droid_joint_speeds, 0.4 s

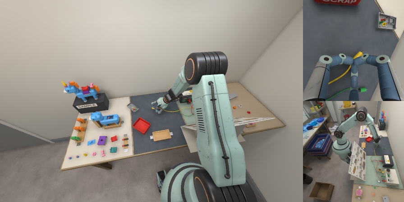R joints 5 46 105 67 33 -73, 516 75 35, 18 48 -86, 97 7 24, 3, tips 0 -9 132, 8 5 128, -7 7 133. Torso joints 305. Base. Camera 45 196 748, 61 -11 -78, -18 -98 0

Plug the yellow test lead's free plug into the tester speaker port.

[0.37, -0.26, 0.54, 0.52, -0.12, -0.18, 1.00, 0.000, 0.004, -0.003, -0.003, -0.004, -0.001, 0.003, -0.002, 0.000, 0.000, 0.000, 0.000, 0.000]
